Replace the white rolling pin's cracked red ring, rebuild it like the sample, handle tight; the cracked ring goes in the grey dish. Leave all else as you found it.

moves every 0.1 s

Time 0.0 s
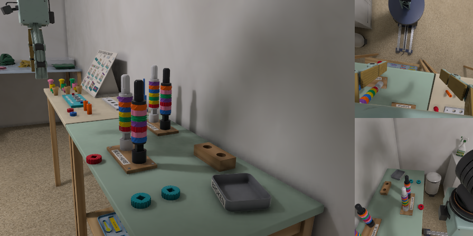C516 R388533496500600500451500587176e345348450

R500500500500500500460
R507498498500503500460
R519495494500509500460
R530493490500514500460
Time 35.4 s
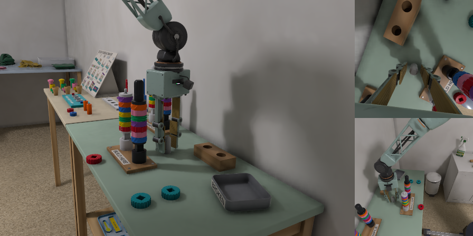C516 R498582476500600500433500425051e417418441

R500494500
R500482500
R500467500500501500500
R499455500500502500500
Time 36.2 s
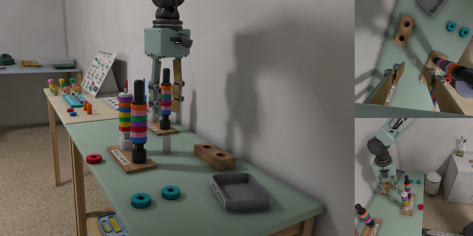C516 R497552476501600501428501431068e408399437

R486450503499506501500
R480454503499507501500
R472458501500507502500
R465464498500506502500
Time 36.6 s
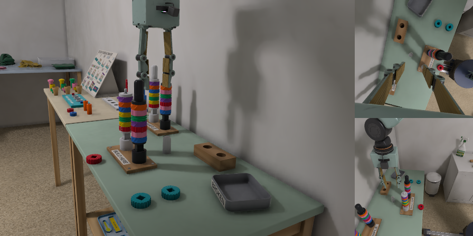C516 R486529477501600501420501440068e397382435

R458478496499506501500
R453495496499506502500
R458514497499506502500
R470531497500506502500
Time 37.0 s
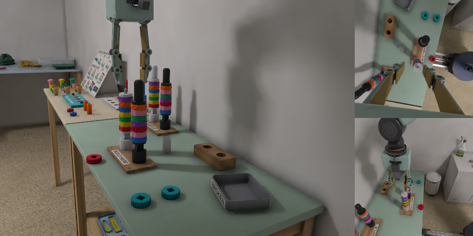C516 R468530476502600500415502447068e386369434

R483543499500504502500
R494549499
R498550500
R500547500
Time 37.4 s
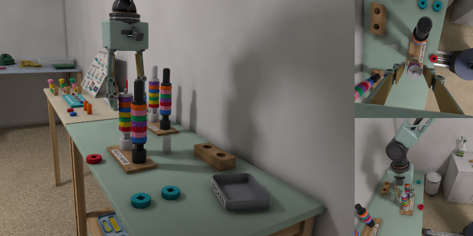C516 R465551476500600500414500449068e392378438

R500538500
R500527500
R499515500
R500506500
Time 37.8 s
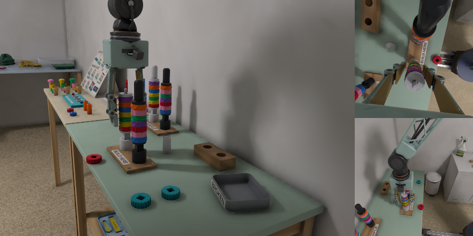C516 R465561476500600500414500449068e398386441

hold
R500499500500501500500
hold
R500500500
R500499499
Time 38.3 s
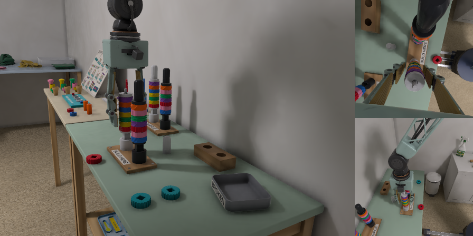C516 R465561476500600500413500450068e398386441

R499498499
R499497499500500500460
R500499500500500500460
R500500500500500500460
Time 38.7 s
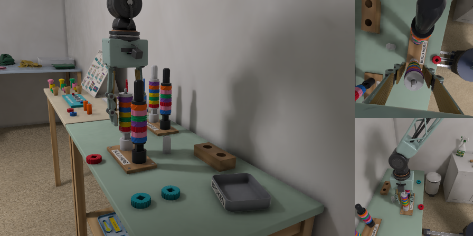C516 R465560475500600500413500450057e397385441

R500500500500500500460
R500499500500500500460
R500500500500500500490
R500494500500500500490
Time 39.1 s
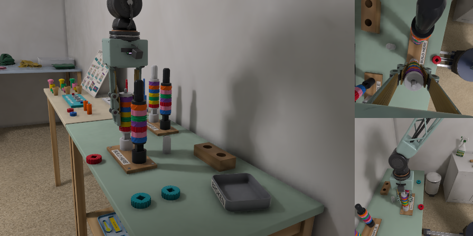C516 R465560475500600500413500450044e397385441

R500484500500500500490
R500471500
R500460500
R500453500
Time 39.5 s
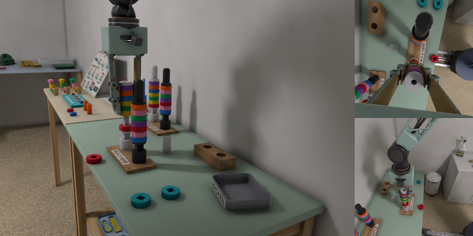C516 R465549475501600500413501450044e392378438

R500451500
R500456500
R501464500
R506474504
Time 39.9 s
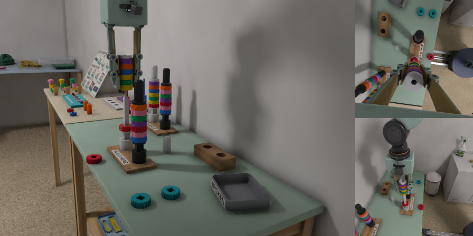C516 R465529475501600500413501450044e384368434

R515481511
R525490519
R534501525
R538515526
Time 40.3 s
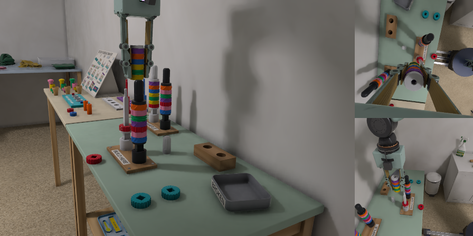C516 R475524483499600499413498450044e389374438

R536530524
R529542520
R522549515
R515552510
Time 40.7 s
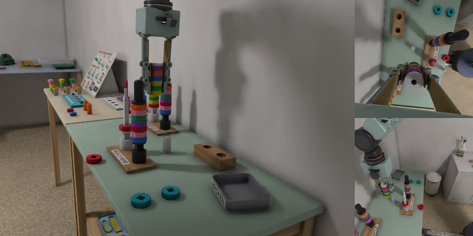C516 R488540491498600499413497450044e401393445

R509554506
R505556504
R503556502
R502552501
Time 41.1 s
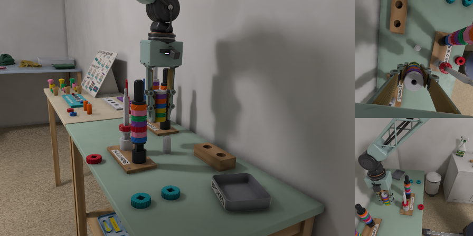C516 R490561493499600499413498450044e408409449

R501546500
R500537500
R499526499
R500517499
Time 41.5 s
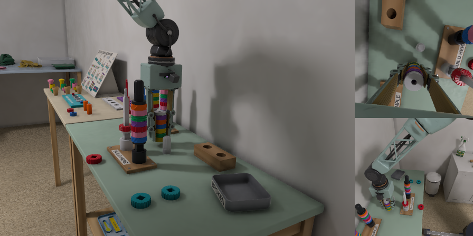C516 R491580494499600500413499450044e412419451

R500513499
R500509500
R499503500
hold
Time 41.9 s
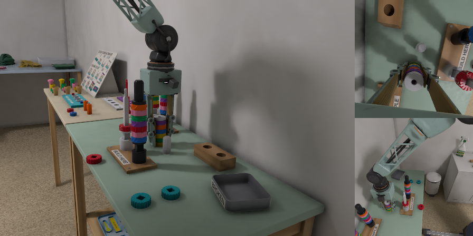C516 R491584494500600500413500450044e413421452

hold
R500501500500500500523
hold
hold
hold
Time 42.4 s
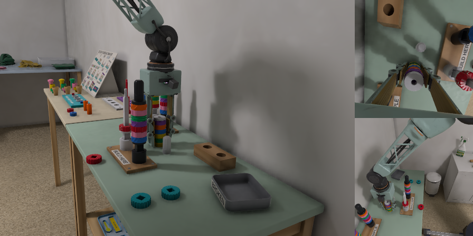C516 R491584494500600500413500450058e413421452

hold
hold
R500498500
R500488500
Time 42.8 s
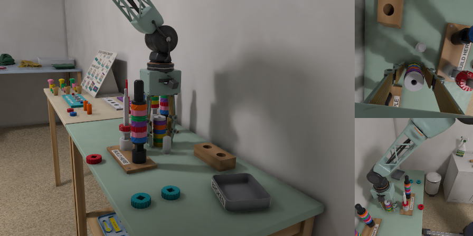C516 R491584494500600500413500450068e413421452

R500475500
R500461500
R500454500
R500449500
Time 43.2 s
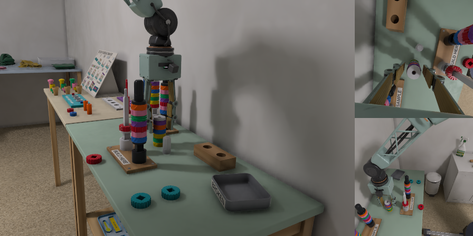C516 R491569494501600500413501450068e409410450

R500448499
R498449497
R494450495
R490451492
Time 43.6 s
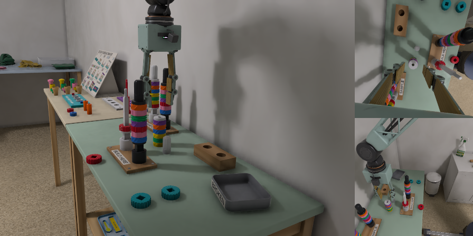C516 R489546492501600501413501450068e402396446

R486453488
R480456485
R474461482
R467473478
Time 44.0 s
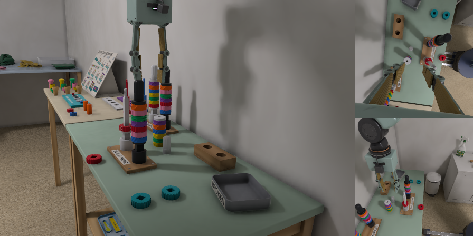C516 R481527486501600501413502450068e392378439

R463487475
R465507477
R471524482
R484538490
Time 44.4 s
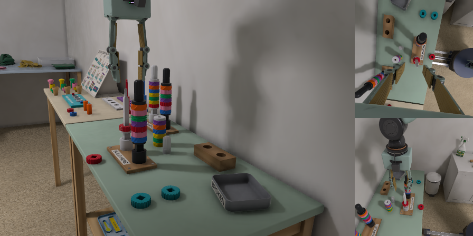C516 R466528476502600501413502450068e384368434

R494545496
R500549500
R500550500
R500547500
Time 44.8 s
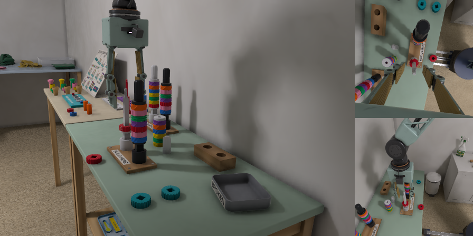C516 R465549475499600500413499450068e393379438

R500543500
R500532500
R500521500
R500509500
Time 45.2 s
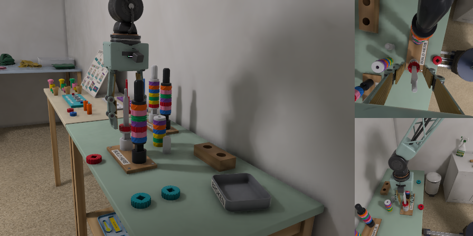C516 R465563475499600500413499450068e399388441

hold
R499500500
hold
hold
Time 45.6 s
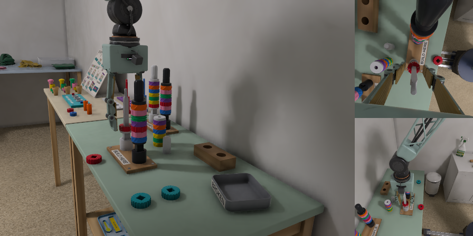C516 R465565475500600500413500450068e399388441

hold
R500499500500500500460
R500500500500500500460
R500500500500500500460
R500500500500500500460
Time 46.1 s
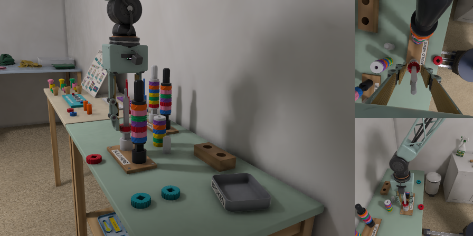C516 R465564475500600500413500450046e399388441

R500500500500500500460
R500500500500500500490
R501493500500500500490
R500480500500500500490
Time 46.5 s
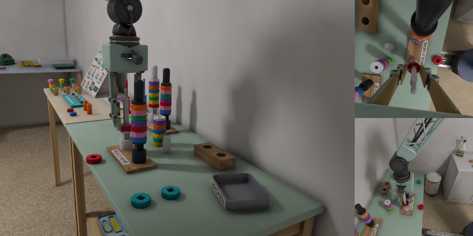C516 R465564475500600500413500450044e398387441

R500465500
R500454500
R500447500
R500445500
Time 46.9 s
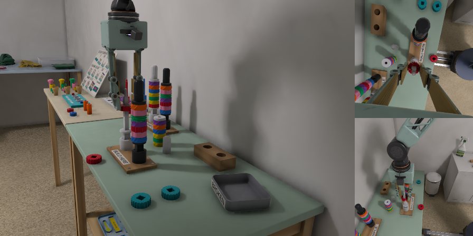C516 R465545475501600501413501450044e390376437

R501447500
R502452500499499501500
R511458497499497501500
R526464492500495501500
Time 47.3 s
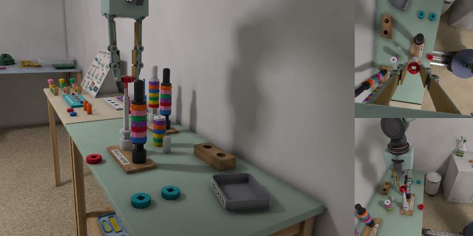C516 R466523475501600500414501448044e383366433

R540474487500495501500
R547486482500495501500
R550500479500494500500
R549511475500494499500
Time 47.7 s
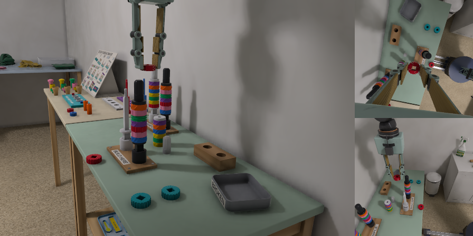C516 R485515468498600500419499441044e392373428

R545518473500494498500
R542523471500494497500
R540527470500494497500
R538530469500495498500
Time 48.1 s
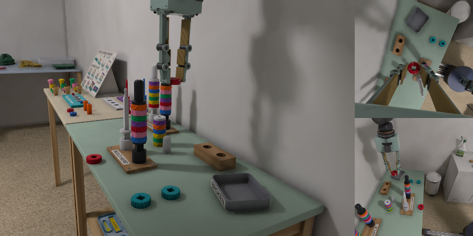C516 R504524456498600500425499434044e405386422

R535532468500495498500
R534532468500494498500
R533533468500494498500
R532533466499494498500
